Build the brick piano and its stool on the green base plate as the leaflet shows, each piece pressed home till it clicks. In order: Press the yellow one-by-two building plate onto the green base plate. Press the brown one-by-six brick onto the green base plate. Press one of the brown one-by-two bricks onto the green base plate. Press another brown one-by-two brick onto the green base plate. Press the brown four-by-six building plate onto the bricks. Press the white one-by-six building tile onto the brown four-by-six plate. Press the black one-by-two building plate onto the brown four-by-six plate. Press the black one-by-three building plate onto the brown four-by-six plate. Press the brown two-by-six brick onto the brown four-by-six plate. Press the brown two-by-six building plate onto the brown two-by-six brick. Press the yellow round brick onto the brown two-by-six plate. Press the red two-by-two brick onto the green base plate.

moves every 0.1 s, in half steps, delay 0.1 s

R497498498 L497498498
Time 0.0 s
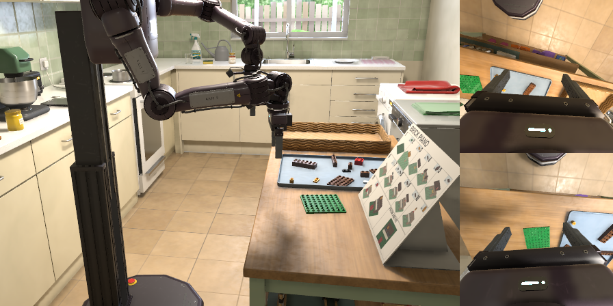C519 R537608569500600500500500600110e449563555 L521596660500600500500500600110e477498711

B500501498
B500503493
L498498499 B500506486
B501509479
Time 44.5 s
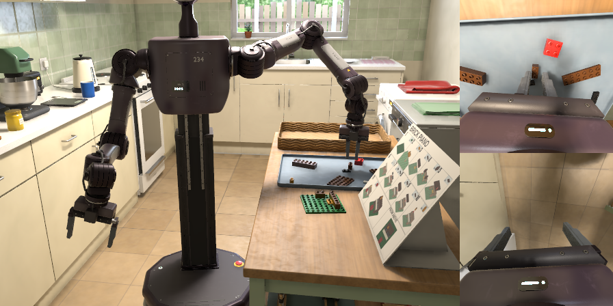C519 R395661524473596499596527499110e394614613 L620643647500600500596500471023e579525688

L492516497
L494520498
L496516499
L497508500498500499477
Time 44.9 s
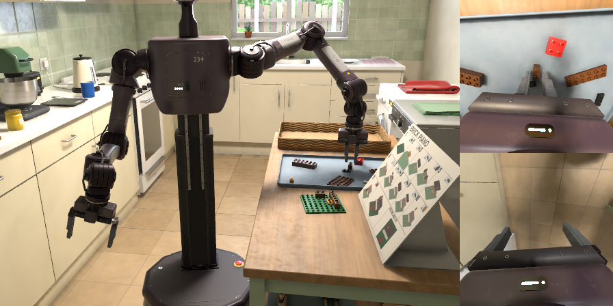C519 R395661524473596499596527499110e394614613 L619646647500600500596500471023e581526686

L498502503
hold
hold
hold
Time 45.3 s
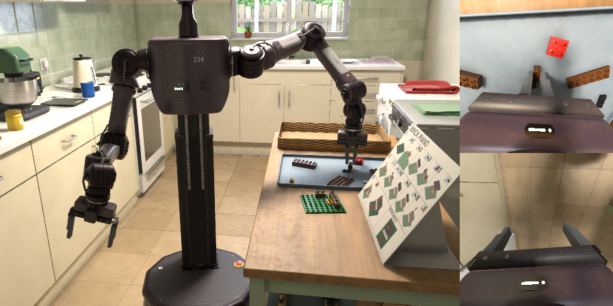C519 R395661525473596499596527499110e394614613 L619648647500600500596500471009e581526686

hold
L499496502
L499484502
L497470500
L494458498
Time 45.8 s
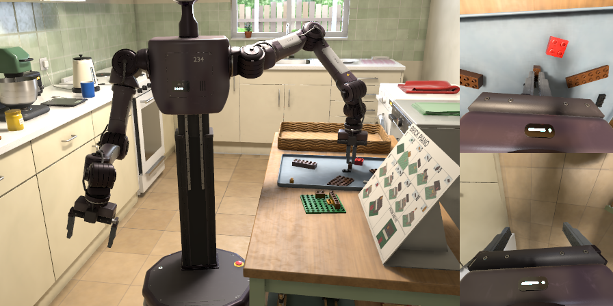C519 R395661524473596499596527499110e394614613 L619646647500600500596500471009e580526687

L492452491500504500500e487490513
L485464471500514500500
L473482449500522500500
L460496424502532501500
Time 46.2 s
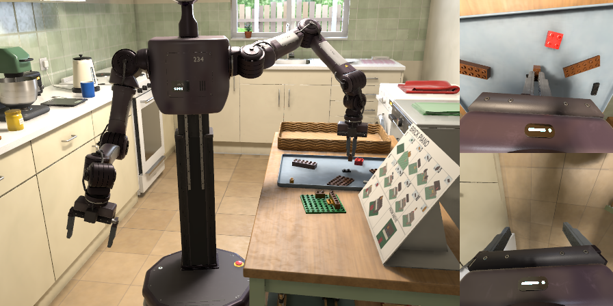C519 R395661525473596499596527499110e394614613 L618638643500600499594499466009e578523689

L451500402500540500500
L446500393500544500500
L442498388500546500500
L442500385500546500500
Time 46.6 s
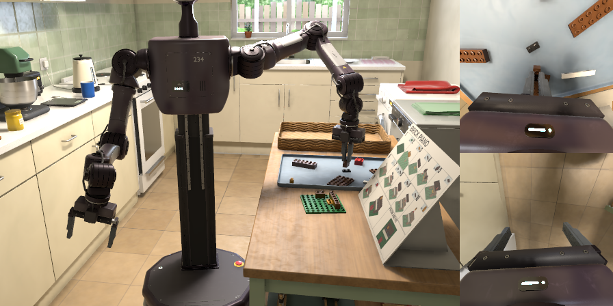C519 R395661524473596499596527499110e394614613 L608637623500600500581500441009e584526680

L443500386500546500500
L443500386498548499500
L442500388498548499500
L441498387500546500500
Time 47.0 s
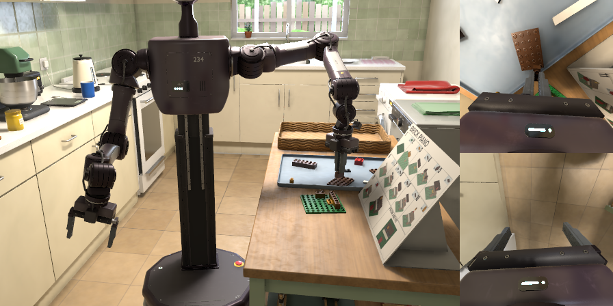C519 R395661524473596499596527499110e394614613 L595638597500600500554500416009e592536664

L442498388500546500500
L444500392500544500500
L449500398498542499500e487554395
L458502420498534499500e484530412
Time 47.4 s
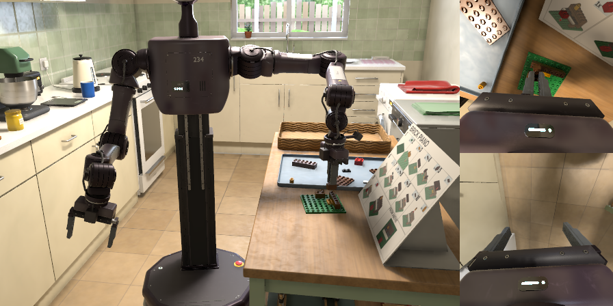C519 R395661524473596499596527499110e394614613 L582638572500600500521500402009e594551642

L469504441498524499500e484516432
L482516468498514499500e489510459
L490526487498508499500e493510477
L497524498e494514485
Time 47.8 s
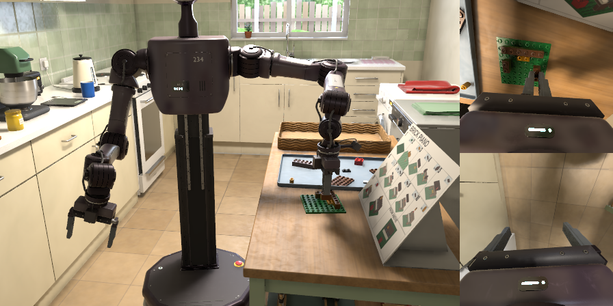C519 R395661524473596499596527499110e394615613 L576640558500600500502500400009e591555628

L498518499e496508492
Le498502493
L498500503
hold
